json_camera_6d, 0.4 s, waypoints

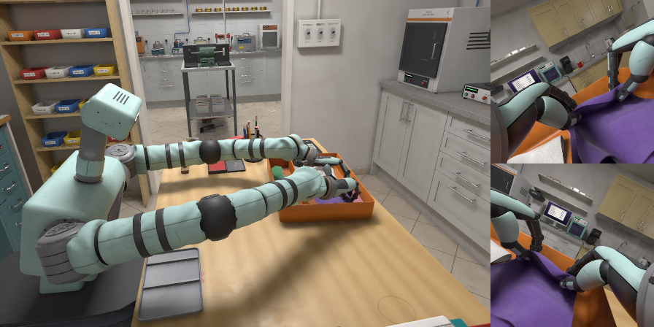R 310 99 953, 41 55 73, 89 -43 -17, 0, tips 14 28 106, 18 41 105, 4 42 106. L 311 64 1028, 45 89 3, -88 44 16, 0, tips 13 -35 103, 18 -48 104, 4 -49 104. Base. Camera 1448, -3 -91 -41
{"right": {"position": [0.310, 0.099, 0.953], "rotation": [-0.223, -0.714, 0.664, 0.886, -0.432, -0.168], "gripper": 0.000, "thumb": [0.014, 0.028, 0.106], "index": [0.018, 0.041, 0.105], "middle": [0.004, 0.042, 0.106]}, "left": {"position": [0.311, 0.064, 1.028], "rotation": [-0.134, 0.101, -0.986, -0.885, 0.436, 0.165], "gripper": 0.000, "thumb": [0.013, -0.035, 0.103], "index": [0.018, -0.048, 0.104], "middle": [0.004, -0.049, 0.104]}, "base": [0.000, 0.000, 0.000]}

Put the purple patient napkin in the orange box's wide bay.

{"right": {"position": [0.317, 0.101, 0.955], "rotation": [-0.223, -0.714, 0.664, 0.886, -0.433, -0.168], "gripper": 0.000, "thumb": [0.014, 0.049, 0.099], "index": [0.016, 0.030, 0.101], "middle": [0.004, 0.035, 0.103]}, "left": {"position": [0.315, 0.066, 1.030], "rotation": [-0.133, 0.101, -0.986, -0.885, 0.436, 0.164], "gripper": 0.000, "thumb": [0.014, -0.043, 0.100], "index": [0.017, -0.042, 0.102], "middle": [0.004, -0.047, 0.103]}, "base": [0.000, 0.000, 0.000]}
